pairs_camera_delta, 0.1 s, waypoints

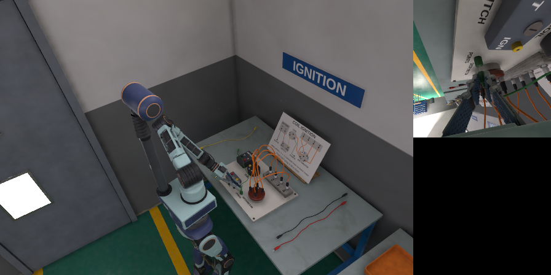R 199 309 1829, 78 63 0, 51 -62 59, 11. Base. Camera 1518, -14 -75 -65

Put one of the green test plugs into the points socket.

position x=+1 y=+6 z=+5 rotation rx=+0.1 ry=-0.1 rz=+0.1 grip=-11 | base forward=+0 left=+0 turn_left=+0.0
